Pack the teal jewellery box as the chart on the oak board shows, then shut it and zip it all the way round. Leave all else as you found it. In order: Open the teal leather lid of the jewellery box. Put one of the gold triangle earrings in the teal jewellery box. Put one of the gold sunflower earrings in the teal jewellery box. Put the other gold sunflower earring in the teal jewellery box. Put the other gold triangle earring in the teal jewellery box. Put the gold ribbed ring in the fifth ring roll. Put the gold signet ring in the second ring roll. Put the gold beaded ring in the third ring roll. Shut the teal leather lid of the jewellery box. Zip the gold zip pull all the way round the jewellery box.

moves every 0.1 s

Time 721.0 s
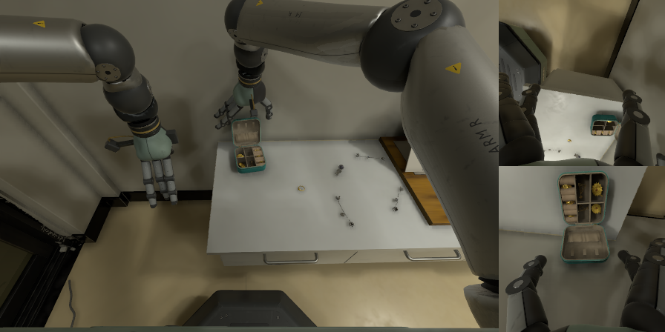C550 R495608390497598520402501482114t500433645i523600631m500565647r477599633e545527317 L442612336501600501484499599126t500576645i523398629m500427647r477399631e387516295 E500550

R495502507502505502500 L490496493e496494493
hold
hold
hold
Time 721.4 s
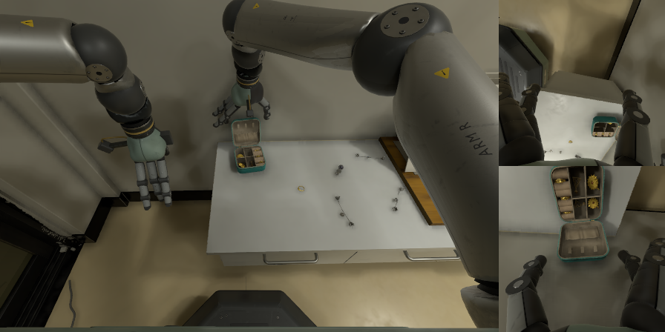C550 R494608391497598522401500484114t500433645i523600631m500565647r477599633e543528317 L441612335500600500484500599126t500576645i523398629m500427647r477399631e385515293 E500550

hold
hold
R502499500
hold
R501500499
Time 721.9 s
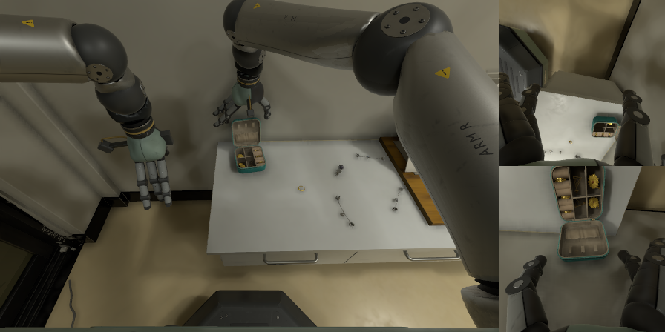C550 R495608391497598522401500484114t500433645i523600631m500565647r477599633e543528317 L441612335500600500484500599126t500576645i523398629m500427647r477399631e385515293 E500550

hold
hold
R499512502
R498524505500499500500
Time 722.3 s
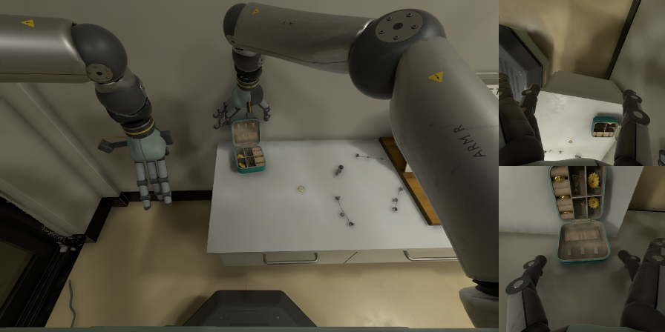C550 R494612392497598522401500484114t500433645i523600631m500565647r477599633e542530317 L441612335500600500484500599126t500576645i523398629m500427647r477399631e385515293 E500550

R498528506
R499523505
R500514502
hold
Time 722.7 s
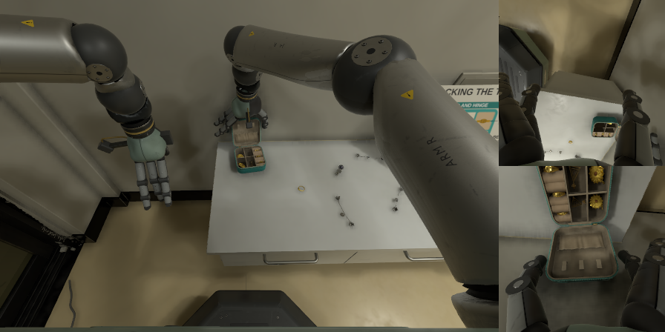C550 R494621394497598522401500483114t500433645i523600631m500565647r477599633e539536318 L441612335500600500484500599126t500576645i523398629m500427647r477399631e385515293 E500550

hold
Rt500501500i500502498m500499500r500504497
Rt500505500m500495500
Rt500508500m500492500
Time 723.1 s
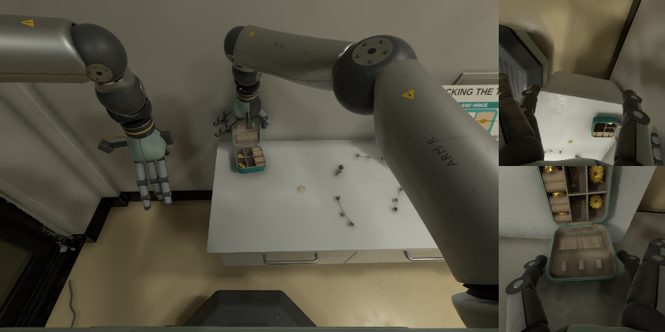C550 R494621394497598522401500483111t500435645i523600632m500564647r477601631e539536318 L441612335500600500484500599126t500576645i523398629m500427647r477399630e385515293 E500550

Rt500511500m500490500
Rt500501501i500502498m500496501r500499500
Rt500495500i500503497m500500499r500500499
Rt500497500m500496500r500499500
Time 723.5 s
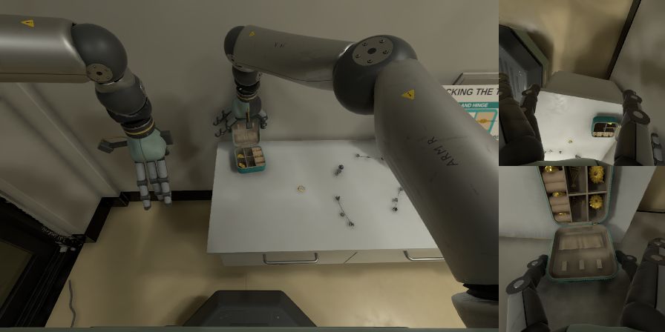C550 R494621394497598522401500483102t500438646i523599632m500557647r477601630e539536318 L441612335500600500484500599126t500576645i523398629m500427647r477399630e385515293 E500550

Rt500500499i500501499m500495500r500498502
Rt500503500i500499500m500494501r500499501
Rt500504500m500494500r500498502
Rr500496503
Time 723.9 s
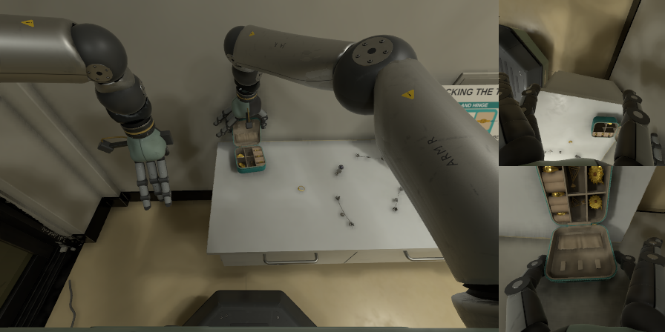C550 R494621394497598522401500483097t500439645i523595636m500554647r477600631e539536318 L441612335500600500484500599126t500576645i523398629m500427647r477399630e385515293 E500550

Ri500502498m500495500
Rr500496503
hold
Ri500504497r500498502
R501499498501500500500
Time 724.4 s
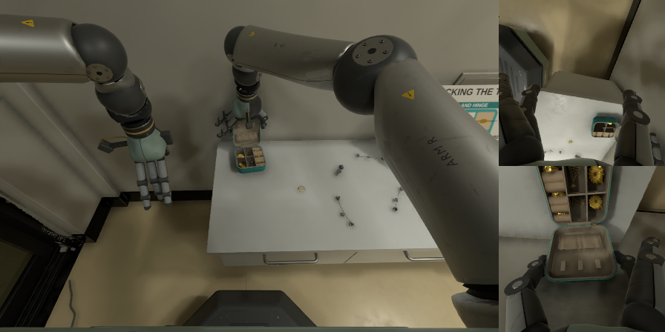C550 R494621394497598522401500483097t500439645i523594637m500554646r477595635e539536318 L441612335500600500484500599126t500576645i523398629m500427647r477399630e385515293 E500550

R502499494507500501500r500497502
R503498490514500502500e547497505
R503497487517500503500e551504504
R503498485520500504500e549510502
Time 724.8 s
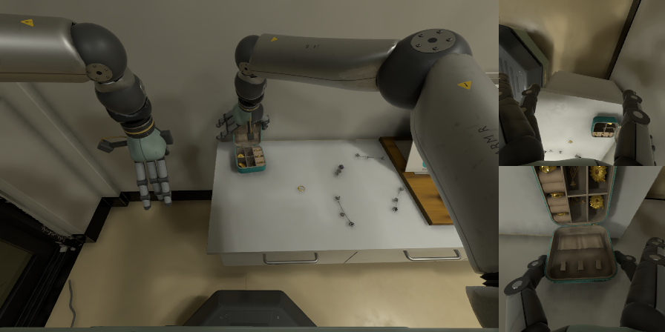C550 R494620390494591542401500484097t500439645i523596635m500554646r477592637e556535320 L441612335500600500484500599126t500576645i523398629m500427647r477399630e385515293 E500550

R503499483524499504500
R503500481525499504500
R503502481525500504500
R503504481525500504500
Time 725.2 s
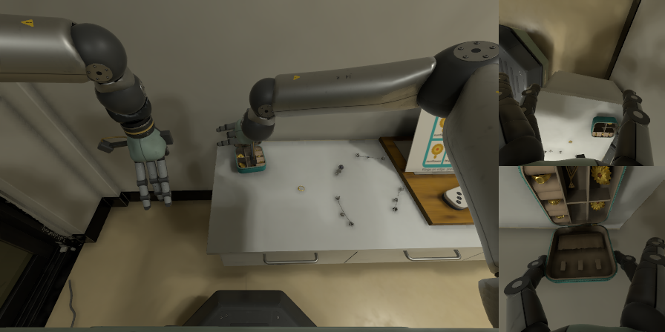C550 R495619384489572568401500484097t500439645i523596635m500554646r477592637e571538319 L441612335500600500484500599126t500576645i523398629m500427647r477399630e385515293 E500550

R503506481524499504500
R504509479517500503500e504512500
R505512477509500502500e501510501
R504516478501500500500e500512500
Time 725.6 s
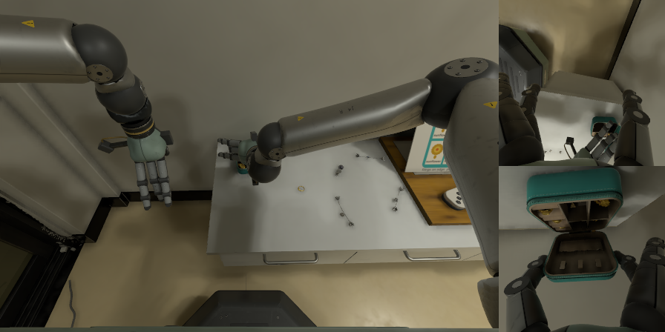C550 R497624374486552584401499483097t500439645i523596635m500554646r477592637e574544319 L441612335500600500484500599126t500576645i523398629m500427647r477398630e385515293 E500550

R504521480495500498500t500502500m500496500e499514500
R503525485492500498500t500501500m500499500e498512501
R502526490492500498500t500499500m500501500e497511501
R501516494495500499500e498507501
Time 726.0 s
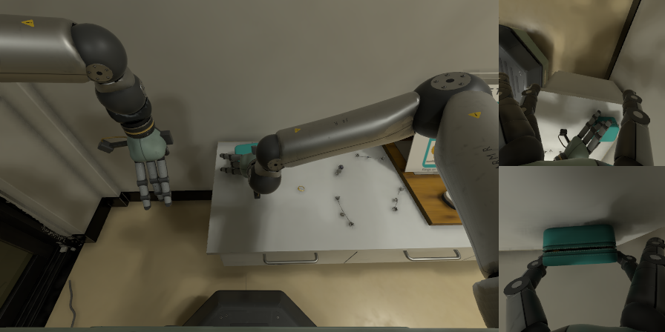C550 R498634368487561578401500484099t500439645i523596635m500555646r477592637e573549319 L441612335500600500484500599126t500576645i523398629m500427647r477398630e385515293 E500550

R500504498t500498500m500501500
Rm500501500
Rt500496500m500503500
Rt500494500i500502498m500508500r500503498
Rt500495500i500504497m500508500r500507496
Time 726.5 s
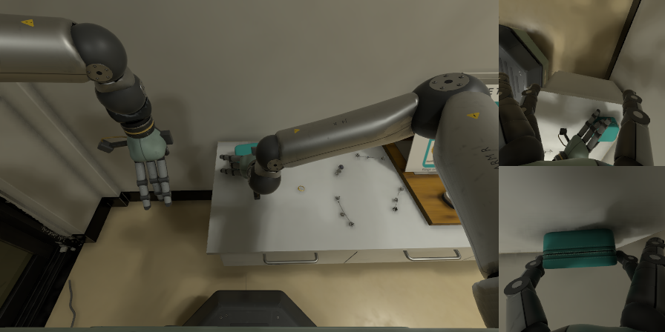C550 R498635368487561578401500484109t500434645i523596635m500560646r477594636e573549320 L441612335500600500484500599126t500576645i523398629m500427647r477398630e385515293 E500550

Rt500499500i500504496r500507495
Ri500504497r500506495
R501498498i500504497r500504497
R502491489t500501500i500506494r500503497
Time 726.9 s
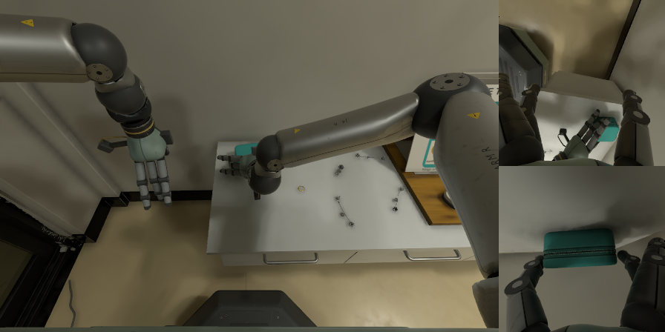C550 R498634368487561578401500484112t500434645i523599633m500564646r477602630e573549319 L441612335500600500484500599126t500576645i523398629m500427647r477398630e385515293 E500550

R504483480499498499500i500504496 L502500501
R507478484494488494500t500499500i500503497m500501500 L518503514499503498500
R509477494489476489500r500501499 L537506529497508496500
R512479504487468488500 L547509536496510495500
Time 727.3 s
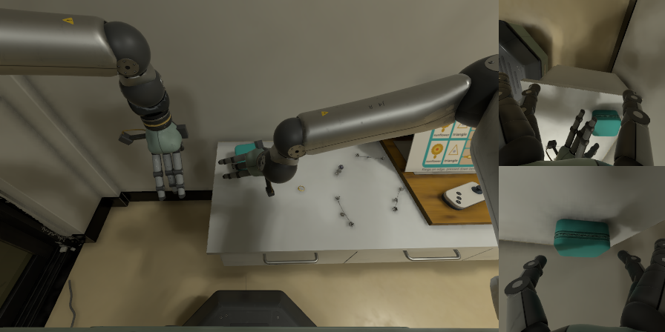C550 R501626362477571566409508460114t500433645i523602629m500565646r477602629e583541316 L451614344504600497492503600126t500576645i523398629m500427647r477398630e392516299 E500550

R513481510488464489500e544475478 L549510536497509494500
R514483514489462491500e535482480 L548510536498509494500
R514486516491462493500e522489486 L547510536499510493500
R516491519492461496500e511496493 L548511536499510493500
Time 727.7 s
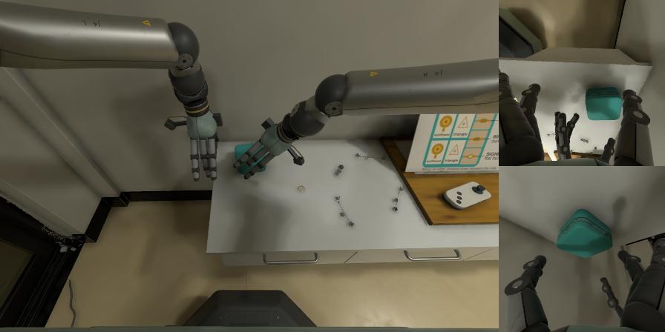C550 R506620368459583536445509417114t500433645i523603629m500565646r477602629e597533308 L472619360512599492506508599126t500576645i523398629m500427647r477398630e412521312 E500550

R516495521493461498500e498499501 L546512535498509493500
R513502521494462501500e485503509 L538513530499507494500
R509508518495463503500e473506515 L529513522500506495500
R504511512497467505500 L516508512
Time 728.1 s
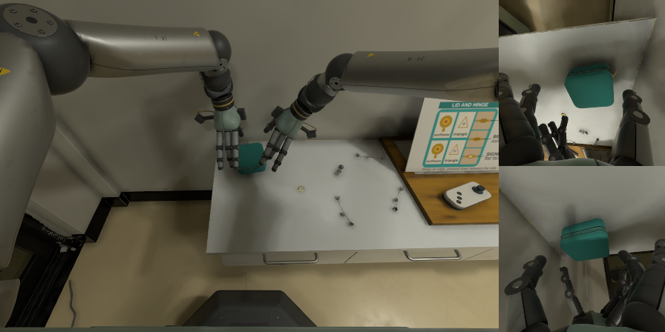C550 R511622376446584502498501400114t500433645i523603629m500565646r477602629e592533311 L487625371518597487518509598126t500576645i523398629m500427647r477398630e432528318 E500550

R499511505498474505500 L505502504501501499500
R498507500499485503500
R499502499
R500500499
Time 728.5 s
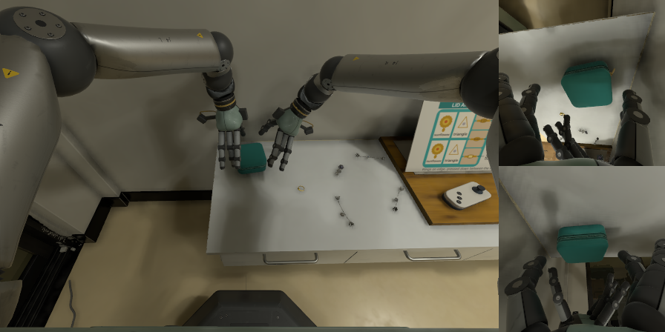C550 R511625376443582490517500401114t500433645i523603629m500565646r477602629e584536315 L488625372519597488518509598126t500576645i523398629m500427647r477398630e434529319 E500550

hold
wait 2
R499499499
R498499499
hold
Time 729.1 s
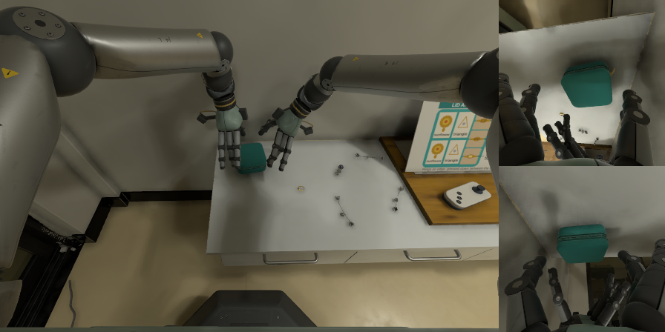C550 R510625376443582491517500401114t500433645i523603629m500565646r477602629e584536315 L488625372519597488518508598126t500576645i523398629m500427647r477398630e433529319 E500550

hold
hold
R495507498
R489515496500499500500
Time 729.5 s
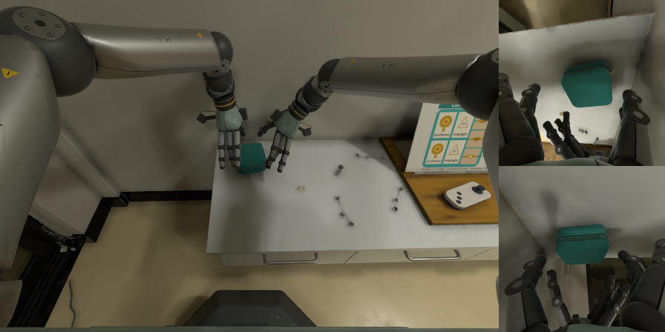C550 R510626376443582491517500401114t500433645i523603629m500565646r477602629e584537315 L488625372519598488518508598126t500576645i523398629m500427647r477398630e433529319 E500550

R487517496
R490514497
R494508498
hold
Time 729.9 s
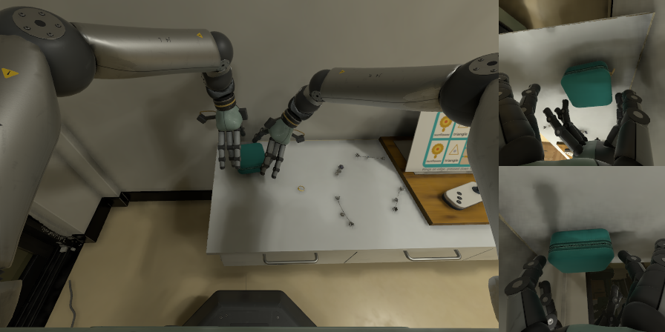C550 R505633375443582490518500402114t500433645i523603629m500565646r477602629e581541317 L488625372519597488518508598126t500576645i523398629m500427647r477398630e433529319 E500550

hold
Rt500503500m500498500
Rt500506500m500494500
Rt500509500m500491500
Rt500510500m500494500
Rm500494500
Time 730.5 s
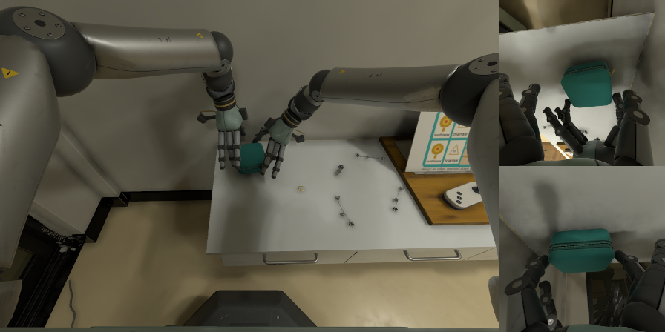C550 R505633375443582490517500402099t500440645i523603629m500557646r477602629e581541317 L488625372519597488518508598126t500576645i523398629m500427647r477398630e433529319 E500550

Rt500497501m500497501
Rt500500501i500497503m500489501r500498502
Rt500505502i500494505m500483501r500495504
Rt500509502m500482501r500494505
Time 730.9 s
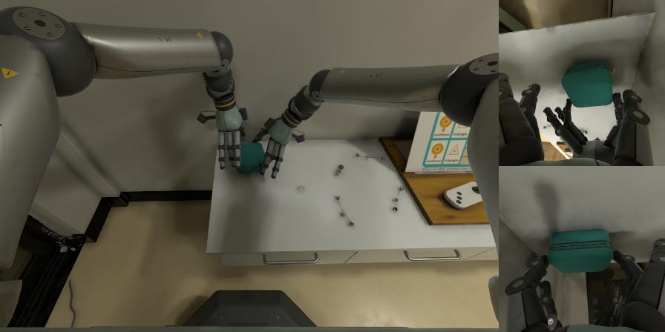C550 R505633375443582490517500402096t500439645i523601631m500553647r477601630e581541317 L488625372519597488518508598126t500576645i523398629m500427647r477398630e433529319 E500550

Rt500513501i500494505m500482500r500494505
Rt500514500i500494505r500494505
Ri500493505r500493505
Ri500493505m500482500r500493504
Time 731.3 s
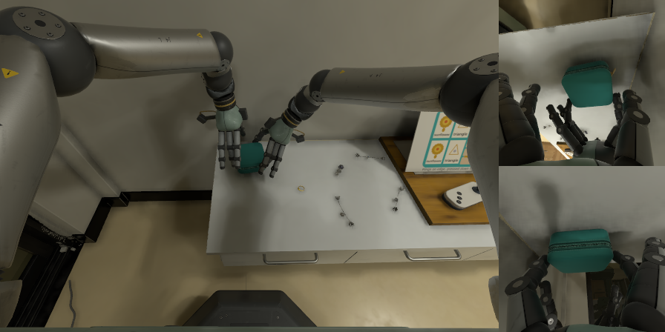C550 R505633375443582490517500402094t500441645i523593637m500553647r477594636e581541317 L488625372519597488518508598126t500576645i523398629m500427647r477398630e433529319 E500550

Rt500512501i500493504r500493504 L500501499
Ri500493504r500493504 L501510497
Ri500494504r500494504 L501519496
Ri500494503r500494503 L501522497500499500500
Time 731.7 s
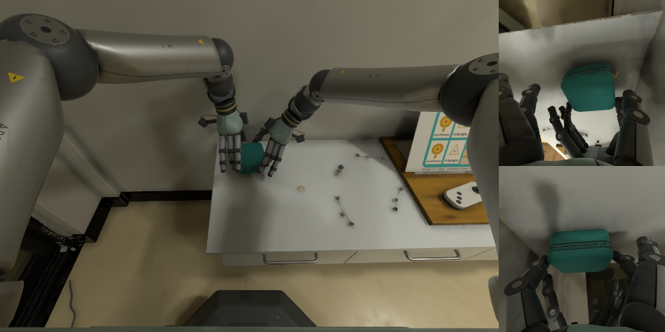C550 R505633375443582490517500402095t500441645i523585642m500553647r477585641e581541317 L488629371519598488518509598126t500576645i523398629m500427647r477398630e433532319 E500550

Rr500494503 L501522497
Ri500498501r500494503 L501520497
Rt500513501i500497501 L498518497
L489511497
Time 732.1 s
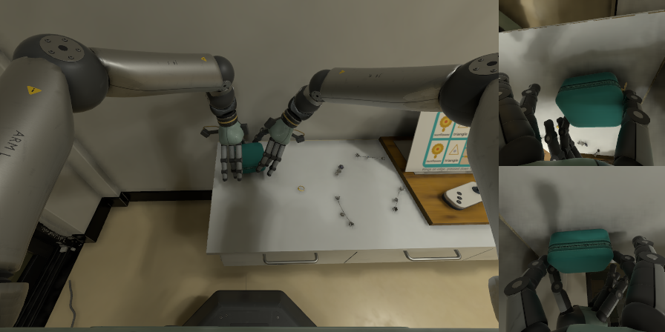C550 R505633375443582490517500402094t500441645i523581644m500553647r477579644e581541317 L488638370519598488517509598126t500576645i523398629m500427647r477398630e433537320 E500550

L481504495
L480499493
L483499493t500498500
L487499491
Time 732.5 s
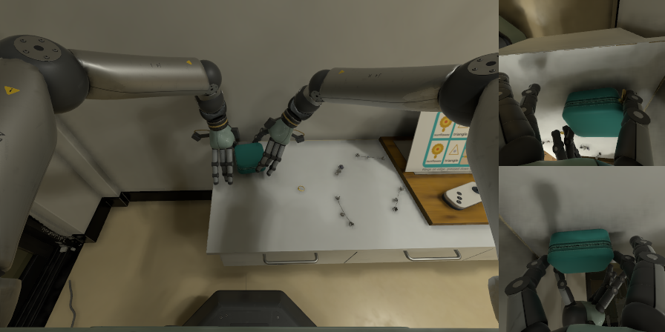C550 R505633375444582489518500402095t500441645i523578645m500553647r477578645e581541317 L481639368519597488517508598126t500577645i523398629m500427647r477398630e425537320 E500550

L489499489t500498500
L492499487
L495499486e490496497
L498499486
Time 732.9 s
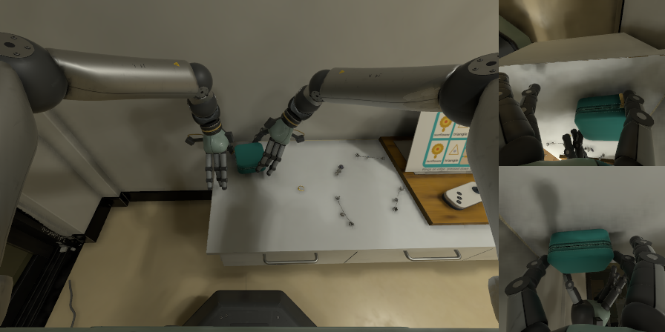C550 R505633375444582490518500402095t500441645i523578645m500553647r477578645e581541317 L477639363519597488517508598126t500576644i523398629m500427647r477398630e419535318 E500550

L500499486
L503500482t500498501
L504500477
L504499474
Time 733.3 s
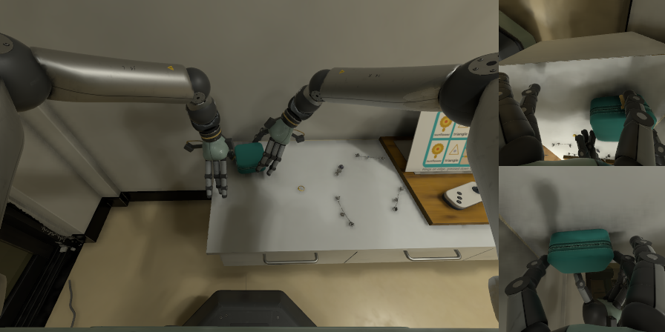C550 R505632375444582490518500402095t500441645i523578645m500553647r477578645e581541317 L478639355519597488517508598126t500576644i523398629m500427647r477398630e415534317 E500550

L505499474t500498502
L504500473
L505501473t500497502
L506500478
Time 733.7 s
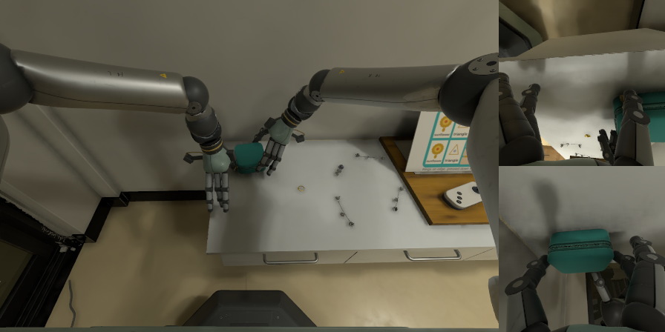C550 R505633375444582490518500402095t500441645i523578645m500553647r477578645e581541317 L480639344519597489517508598126t500577645i523398629m500427647r477398630e410534315 E500550

L508500484t500496501
L510500488
L513500491
L515499494e513499504
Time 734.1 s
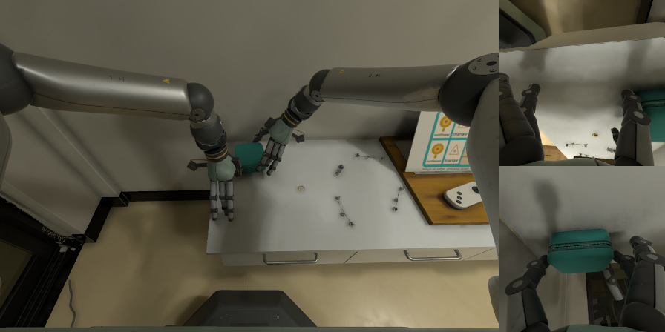C550 R505632375444582490518500402095t500441645i523578645m500553647r477578645e581541317 L484640338519597488516509598126t500573646i523398629m500427647r477398630e411535316 E500550

L515499497t500501500
L513499499
L512499500t500502499
L516499502
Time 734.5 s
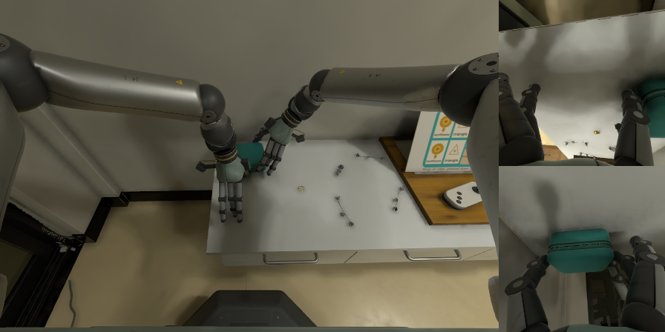C550 R505633375444582490518500402095t500441645i523578645m500553647r477578645e581541317 L490640338519597488517509598126t500574646i523398629m500427647r477398630e416534317 E500550

L521499504
L519499503t500502499
L512499502
L506499501t500503499
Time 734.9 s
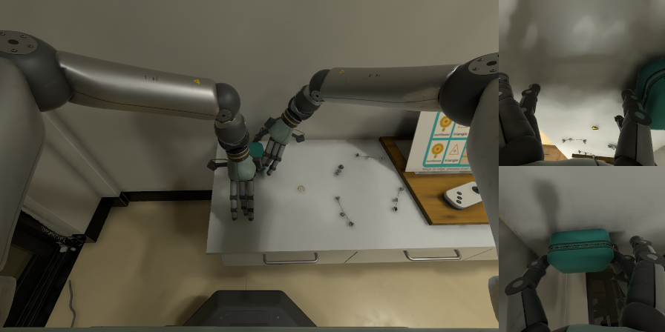C550 R505632375444582490518500402094t500441645i523578645m500553647r477578645e581541317 L497640339519597488517509598126t500574645i523398629m500427647r477398630e423535319 E500550

L502499500
Lt500503499
hold
L500498499t500502499
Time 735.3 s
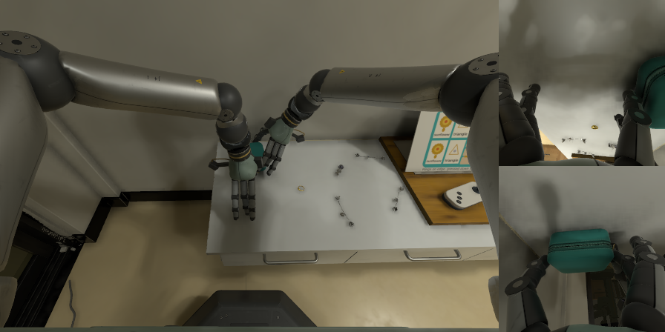C550 R505632375444582490518500402094t500441645i523578645m500553647r477578645e581541317 L498640339519597488517509598126t500576645i523398629m500427647r477398630e423535319 E500550

L498491497
L497482495
L497475496
Rt500509501i500499500m500486500 L497471500500499499500t500497501m500501500r500499499
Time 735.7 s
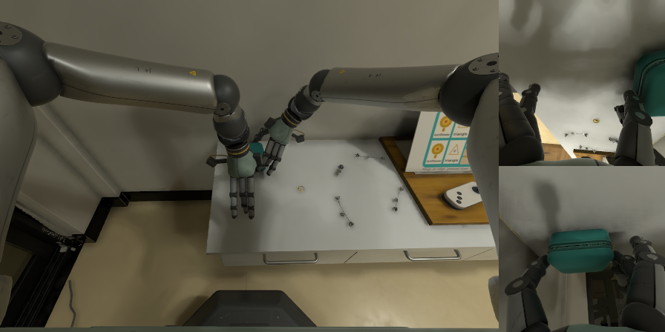C550 R505633375443582490518500402094t500441645i523578645m500553647r477578645e581541317 L497633338519597488517509598126t500577644i523398629m500427647r477398630e421532318 E500550

Rt500503500i500499500m500495500 L491473515502495494500t500494501m500504500
Rt500499500i500501500m500501500 L482479529504490489500t500494501e465500490
Ri500501500 L478487538504487486500t500495500m500504499e458508488
R501497500t500499500 L478494541504486485500t500496499m500503499e463515489
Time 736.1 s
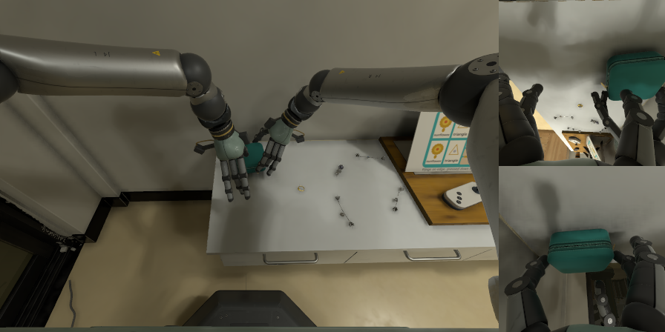C550 R505633375443582490517500402098t500440645i523579645m500555647r477578645e581541317 L491624349534594496504503600122t500571645i523398629m500431647r477399631e407531314 E500550

R508487501t500499500m500501500 L479499542503487485500t500497499m500504499
R515477499500499499500 L481502541503488485500t500499500m500501500
R513476484502494494500t500495501i500503499m500506500r500503499 L487506535502490487500t500498501i500503503m500505501r500501500
R506481467503490488500t500491501i500513493m500512500r500513493 L494509525502492490500t500500501i500499500m500501500r500498498
